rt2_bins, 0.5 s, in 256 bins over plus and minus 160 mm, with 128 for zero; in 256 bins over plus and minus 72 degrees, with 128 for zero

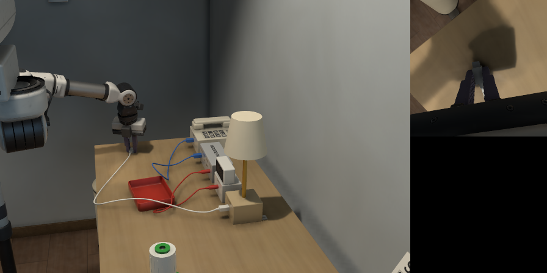R 520 520 764, 6 17 -98, 94 -35 -1, 15. Base. Camera 430 -1141 1494, 20 90 -38, 98 -21 0

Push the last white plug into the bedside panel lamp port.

0 128 128 157 128 128 132 242 128 128 128
